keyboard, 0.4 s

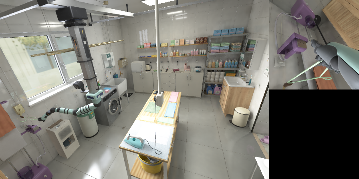R -1517 962 1481, -99 -3 13, -11 74 -67, 0, tips 60 97 79, 23 56 72, 5 53 76, -12 52 75, -29 49 70. Base. Camera 2083, -5 41 91, 99 11 0

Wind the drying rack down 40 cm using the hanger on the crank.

> a8 f1 s17 k3 e1 j3
